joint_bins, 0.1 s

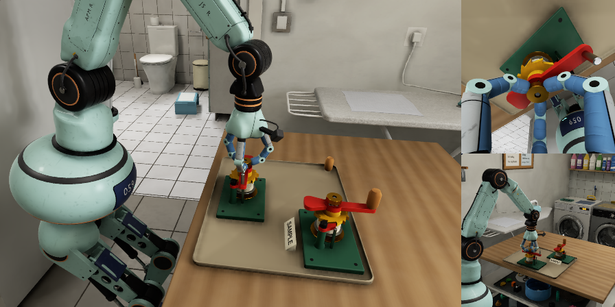R joints 12 13 115 4 43 145, 394 -85 92, -1 2 -100, -94 -33 1, 23, tips 0 -20 132, 19 6 131, -13 12 131. Torso joints 221. Base. Camera 437 -734 479, -10 87 -48, 99 13 2

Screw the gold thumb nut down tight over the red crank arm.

127 128 128 128 127 129 15 128 120 134 141 129 138 121 138 137 128 128 128 128
